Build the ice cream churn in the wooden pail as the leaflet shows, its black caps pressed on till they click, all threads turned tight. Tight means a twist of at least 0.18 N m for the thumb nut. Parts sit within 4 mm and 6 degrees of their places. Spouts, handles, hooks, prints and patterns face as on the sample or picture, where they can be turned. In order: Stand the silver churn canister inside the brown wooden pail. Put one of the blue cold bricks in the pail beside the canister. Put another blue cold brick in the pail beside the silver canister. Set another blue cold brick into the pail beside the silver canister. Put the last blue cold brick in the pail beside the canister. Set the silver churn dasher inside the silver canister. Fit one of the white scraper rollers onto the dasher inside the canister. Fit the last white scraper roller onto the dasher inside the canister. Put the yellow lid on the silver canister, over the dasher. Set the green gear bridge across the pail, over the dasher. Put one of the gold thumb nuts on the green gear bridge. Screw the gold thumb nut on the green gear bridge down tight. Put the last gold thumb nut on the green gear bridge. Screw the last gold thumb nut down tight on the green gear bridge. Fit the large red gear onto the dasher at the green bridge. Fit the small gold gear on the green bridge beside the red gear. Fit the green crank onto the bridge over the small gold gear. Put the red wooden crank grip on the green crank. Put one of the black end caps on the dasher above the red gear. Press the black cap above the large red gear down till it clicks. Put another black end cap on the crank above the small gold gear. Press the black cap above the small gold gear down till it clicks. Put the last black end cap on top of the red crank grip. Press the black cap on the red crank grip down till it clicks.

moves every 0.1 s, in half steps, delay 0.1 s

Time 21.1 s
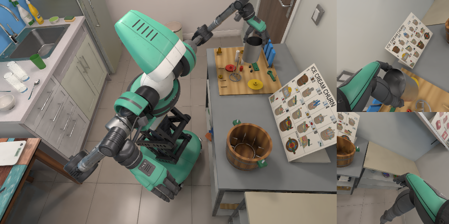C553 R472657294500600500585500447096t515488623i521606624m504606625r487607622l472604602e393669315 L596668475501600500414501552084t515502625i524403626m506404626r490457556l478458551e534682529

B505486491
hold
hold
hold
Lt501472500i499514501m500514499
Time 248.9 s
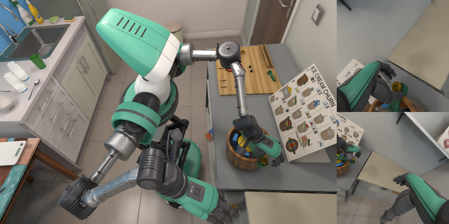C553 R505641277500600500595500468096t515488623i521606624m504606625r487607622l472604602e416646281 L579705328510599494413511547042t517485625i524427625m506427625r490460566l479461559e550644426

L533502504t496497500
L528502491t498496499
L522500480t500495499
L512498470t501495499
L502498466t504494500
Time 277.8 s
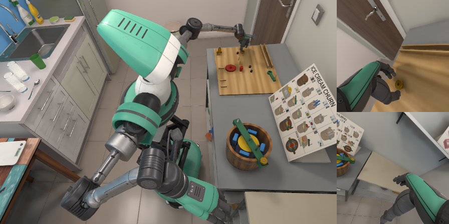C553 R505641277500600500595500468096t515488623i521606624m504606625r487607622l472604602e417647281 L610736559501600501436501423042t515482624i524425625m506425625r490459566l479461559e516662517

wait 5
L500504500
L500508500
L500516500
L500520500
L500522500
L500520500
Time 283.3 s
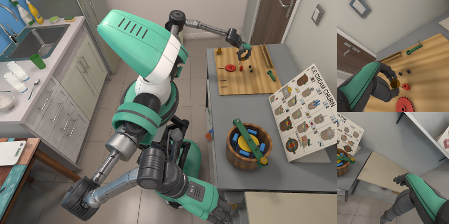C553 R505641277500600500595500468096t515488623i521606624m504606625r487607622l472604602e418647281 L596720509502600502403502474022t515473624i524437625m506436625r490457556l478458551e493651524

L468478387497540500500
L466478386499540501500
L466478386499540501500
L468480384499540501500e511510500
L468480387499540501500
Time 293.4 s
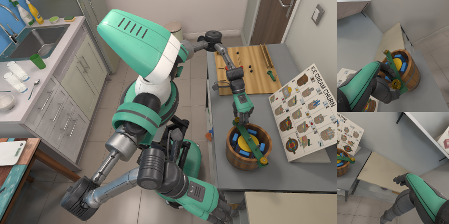C553 R506642277500600500595500468096t515488623i521606624m504606625r487607622l472604602e417647281 L561705382503599488472512595038t515480624i523427626m506427625r490460566l478461559e542670493

hold
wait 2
L500498494
L501498490
L511498491501500499500e508494489
L524500493t500499500e508496489
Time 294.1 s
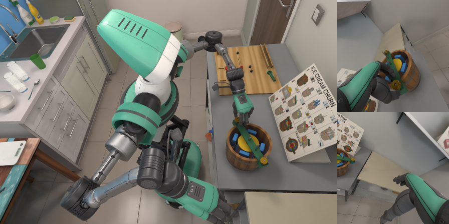C553 R505641277500600500595500468096t515488623i521606624m504606625r487607622l472604602e417647281 L561705381503599488472512595038t515480624i523427626m506427625r490460566l478461559e543670493

L527500487e511498483
L524500479t499496500
L512500470t499495500
L500500466t500493499
L485500469t502493499
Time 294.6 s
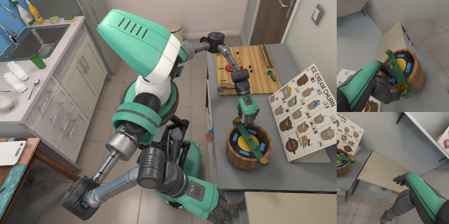C553 R506641277500600500595500468096t515488623i521606624m504606625r487607622l472604602e418647281 L566705377503599489472512595041t513483625i523427626m506427625r490460566l478461559e546670488

L474500475t505493499
L467500488t506496500
L462500496t508498500
L463500512t508503501
L472502523t506506502
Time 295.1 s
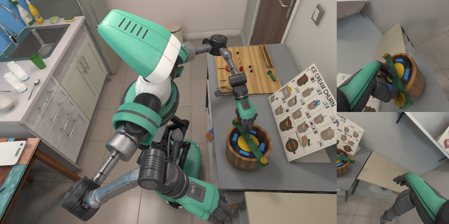C553 R506642276500600500595500468096t515488623i521606624m504606625r487607622l472604602e418647281 L562705372503599489473512595029t513471623i523427626m506427625r490460566l478461559e547671484

L485502533t503509502
L499502535t500510502
L513502532t497510501
L523502525t495508501
L531502514t494505500
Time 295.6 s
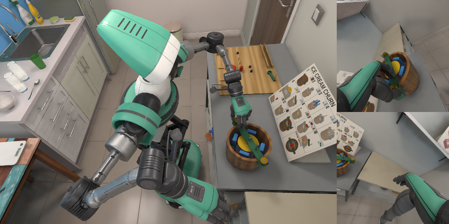C553 R505641277500600500595500468096t515488623i521606624m504606625r487607622l472604602e417647281 L558705379503599489472512595037t521479625i523427626m506427625r490460566l478461559e544670491

L533500501t494502500
L528500488t496499499
L521500479t498497500
L511500472t500496500
L500500469t501495500e515498473
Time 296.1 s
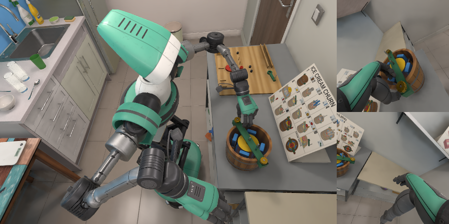C553 R506641277500600500595500468096t515488623i521606624m504606625r487607622l472604602e418647281 L566706378503599489472512595042t514484625i523427626m506427625r490460566l478461559e545670489

L487500470t502494499
L476498476t504494499
L467500488t505496500
L462500499t508498500
L463500512t508502501
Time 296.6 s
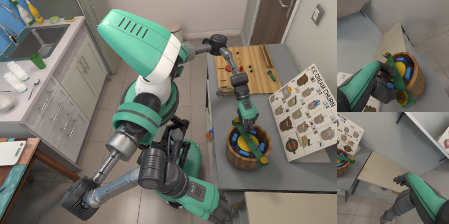C553 R506642277500600500595500468096t515488623i521606624m504606625r487607622l472604602e417647281 L564706372503599489473512595033t510475623i523427626m506427625r490460566l478461559e547670484

L471502524t507506501
L485502533t504510502
L500502537t501512502
L515502534t497513502
L524504527t495510501
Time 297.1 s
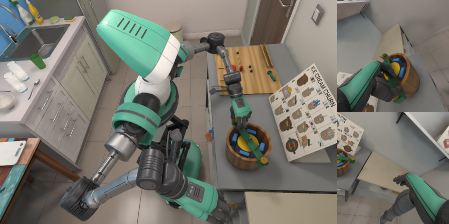C553 R505642277500600500595500468096t515488623i521606624m504606625r487607622l472604602e417647281 L558705377503599489472512595033t522475624i523427626m506427625r490460566l478461559e545670489

L533502515t492507501
L534502505t493502500
L524500504t496499500
L509500508t499495499
L486498509
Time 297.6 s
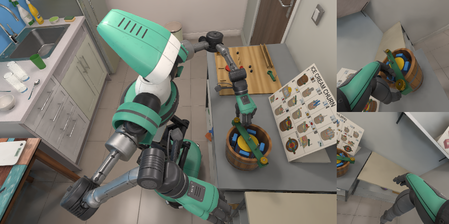C553 R506642277500600500595500468096t515488623i521606624m504606625r487607622l472604602e417647281 L564706381503599489472512595043t515485625i523427626m506427625r490460566l478461559e543670492

L470498507t501496500
L475498503
hold
Lt500499500
L500500500
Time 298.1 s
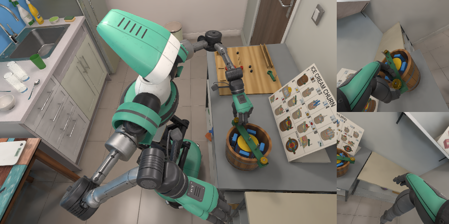C553 R505641277500600500595500468096t515488623i521606624m504606625r487607622l472604602e417647281 L560706382503599489472512595038t515480625i523427626m506427625r490460566l478461559e542670493

hold
hold
L497500494500502500500
L498500490
L511500489
L524498490
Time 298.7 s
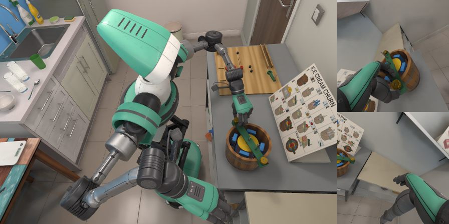C553 R505641277500600500595500468096t515488623i521606624m504606625r487607622l472604602e417647281 L560706381503599489473512596038t515480625i523427626m506427625r490460566l478461559e543670493

L528500486t500497499
L524500479e514496480
L512500470499500501500t500494499
L500498466
L485500469t502494500
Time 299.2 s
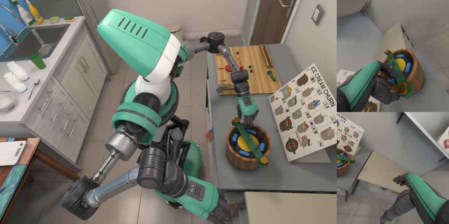C553 R506641277500600500595500468096t515488623i521606624m504606625r487607622l472604602e417647281 L566706377503599489473512596041t513483624i523427626m506427625r490460566l478461559e545670488

L474500475t504495500
L467500488t505496500
L462500499t506500500
L466502515t506503501
L475502526t505507501
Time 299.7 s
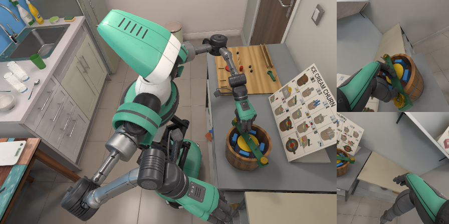C553 R506642276500600500595500468096t515488623i521606624m504606625r487607622l472604602e417647281 L561706372503599488473512596030t514472623i523427626m506427625r490460566l478461559e547671484

L488504533t502509501
L499502535t499510501
L513502532t497510501
L523502525t496508501
L531502514t494505501
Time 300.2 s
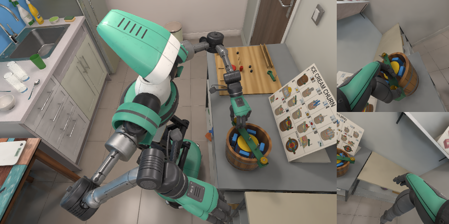C553 R505641277500600500595500468096t515488623i521606624m504606625r487607622l472604602e417647281 L558706378503599488473512596037t521479624i523427626m506427625r490460566l478461559e544670491

L534502502t494502500
L530500490t495499500
L522500480t497497500
L510498470t500496500
L502500469t502495500
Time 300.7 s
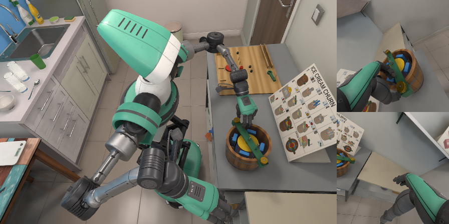C553 R506641277500600500595500468096t515488623i521606624m504606625r487607622l472604602e417647281 L565706378502599488473512596043t513485625i523427626m506427625r490460566l478461559e545670490

L501500476t503494500
L506500489t505494499
L510500513t504495499
L507500532
L495500542t501500500
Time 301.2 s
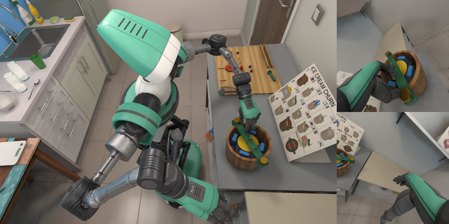C553 R505642277500600500595500468096t515488623i521606624m504606625r487607622l472604602e417647281 L567706374502599488473512596036t515478624i523427626m506427625r490460566l478461559e547671486

L478498540t499502501e479486538
L463498523
L461498509t499502500
L472500500
hold
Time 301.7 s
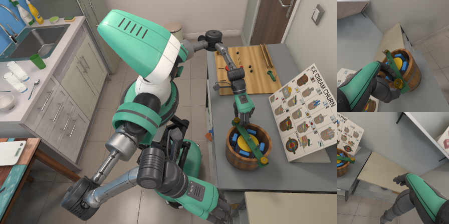C553 R505641277500600500595500468096t515488623i521606624m504606625r487607622l472604602e418647281 L561706382503599488473512595037t515479625i523427626m506427625r490460566l478461559e542669493

hold
L500500500
hold
hold
L500498494
L504498490
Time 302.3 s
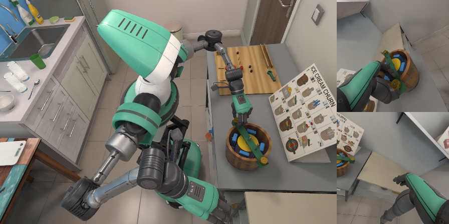C553 R505642277500600500595500468096t515488623i521606624m504606625r487607622l472604602e418647281 L560706382502599488473512596038t515480624i523427626m506427625r490460566l478461559e542669494

L515500490
L527500493
L530500487t499497500
L525500480t499495500
L518500484t499494500
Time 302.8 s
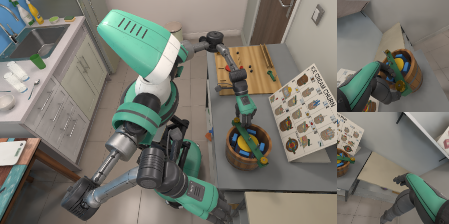C553 R505641277500600500595500468096t515488623i521606624m504606625r487607622l472604602e418647281 L564706379502599488473512596042t515484625i523427626m506427625r490460566l478461559e544670491

L514500497t501493500
L499498516t501494500
L483498528t501499500
L466498526t500502500
L461498512
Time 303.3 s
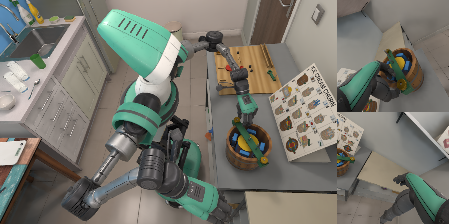C553 R505642277500600500595500468096t515488623i521606624m504606625r487607622l472604602e418647281 L564706381503599488473512596035t515477625i523427626m506427625r490460566l478461559e543670492

L472500500
L489500497
hold
hold
hold
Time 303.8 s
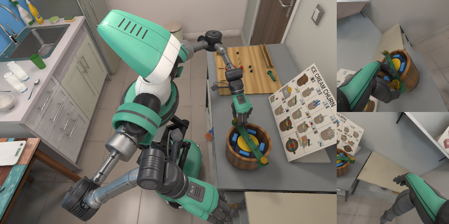C553 R505642277500600500595500468096t515488623i521606624m504606625r487607622l472604602e418647281 L560706381502599488473512596037t515479625i523427626m506427625r490460566l478461559e542670494

L500500500507500501500
L499502499514500503500
L499504499516500504500
L500502500513500504500
L500500500509500503500
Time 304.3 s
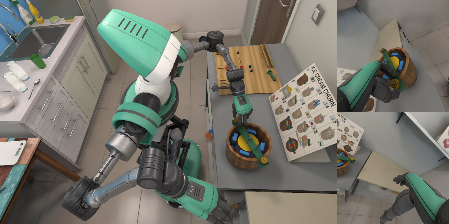C553 R505642277500600500595500468096t515488623i521606624m504606625r487607622l472604602e418647281 L559707382500600496473504596037t515479625i523427626m506427625r490460566l478461559e544669490

hold
hold
Lt500496500i500504500m500503500
Lt500494500i500506500m500505500
Li500506500m500505500
Lt500495500i500506500m500505500
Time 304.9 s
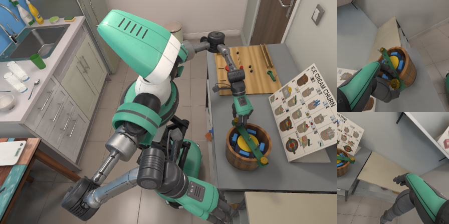C553 R505642277500600500595500468096t515488623i521606624m504606625r487607622l472604602e418647281 L559707382499600499473501596031t515476625i523430626m506429625r490460566l478461559e545669489

Lt501500500i500506500m500505500
Li500506500m500505500
Li500502500m500505500
Lt500493499i500505499m500502499
Lt501479495i499510497m500507497r500499498l501499499
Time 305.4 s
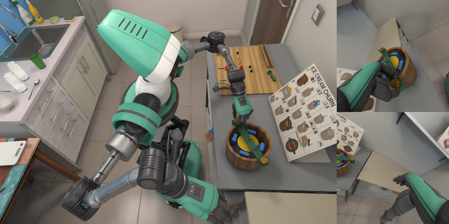C553 R505642277500600500595500468096t515488623i521606624m504606625r487607622l472604602e418647281 L559707382500600499473501596025t515476625i524436626m506436626r490460566l478461559e545669489

Lt502473491i498513495m500509495r500500497l501499497
hold
Li497514495m499511495r500500497
Lt503476492r500500497l500500498
Ll500500498
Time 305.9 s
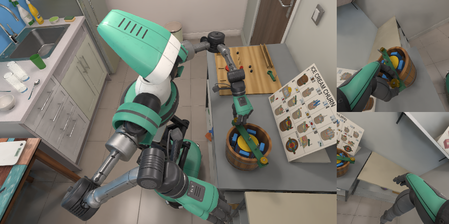C553 R505641277500600500595500468096t515488623i521606624m504606625r487607622l472604602e418647281 L559707382499600499473501596021t515473624i524437626m506437625r490460563l479460556e545669489

Lm500511496r500500497l500499498
hold
Lt503475492r500499497l500499498
hold
hold
L500500500500512500500r500499498l500499498
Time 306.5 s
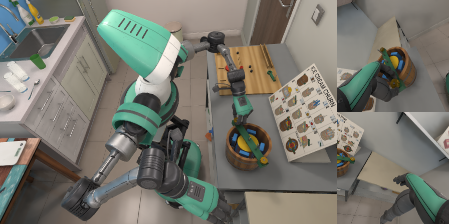C553 R505641277500600500595500468096t515488623i521606624m504606625r487607622l472604602e418647281 L559707382499600499473501596021t515473624i524437626m506437625r490459558l478459553e545669489

L500500500500524500500
L500500500500530500500
L500500500500530500500r499498499
L499498499500530500500e504496493
L500498500500530500500
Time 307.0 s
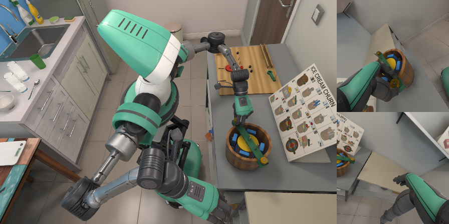C553 R505642277500600500595500468096t515488623i521606624m504606625r487607622l472604602e418647281 L559707382500600499490501600021t515473624i524437626m506437625r490458556l478458551e546669488

L500500500500530500500
L500500500500530500500
L499498499500530500500
L499500499500530500500
L500500500500530500500
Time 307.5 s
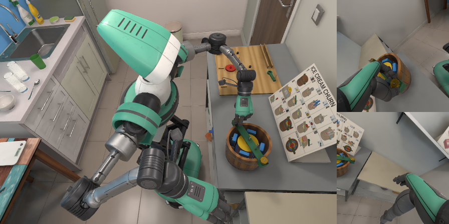C553 R505642277500600500595500468096t515488623i521606624m504606625r487607622l472604602e417647281 L560707382500600499516501599021t516473624i523437626m506438625r490457555l478458551e547670486

L500498500500530500500t501475492
L500498500500530500500t500475492
L499498499500530500500
L500498500500530500500t500472490i498516495m500511495
L500500500500528500500t501469488i498517494m500512495
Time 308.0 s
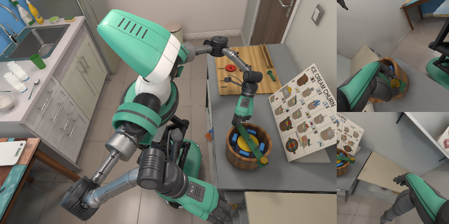C553 R505642277500600500595500468096t515488623i521606624m504606625r487607622l472604602e417647281 L560707382500600499541501591021t516473625i523437626m506438625r490457555l478458551e549671481

L497500500500522500500t501466487i497519493m499514494
L497498500500516500500
L499498501500512500500
L500500500500510500500t500466486
L500500500500510500500
